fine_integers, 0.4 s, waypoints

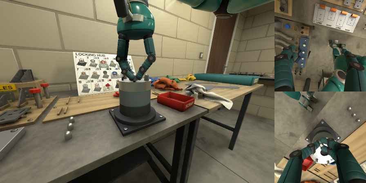R 371 -218 1001, 0 0 -100, 82 58 0, 1, tips 0 -10 145, 12 8 147, -12 8 147. L 339 403 1263, 0 0 -100, 0 -100 0, 126, tips 0 75 145, 12 -74 147, -12 -74 147. Base. Head -40 15. Camera 175 -60 1019, 74 -62 -26, -64 -77 0
37100,-21832,100115,14446,27846,18,83,0,-1003,14527,1151,805,14703,-1151,776,14660,33915,40284,126297,31413,3,70,12610,0,7513,14545,1152,-7404,14655,-1152,-7405,14655,0,0,0,-6977,2617

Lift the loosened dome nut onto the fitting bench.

37325,-21906,100356,991,31403,-67,0,0,-209,14136,1152,-18,14386,-1152,167,14368,33896,40284,126290,31414,4,67,12610,0,7513,14545,1152,-7404,14655,-1151,-7405,14655,1,-12,-1,-6972,2616
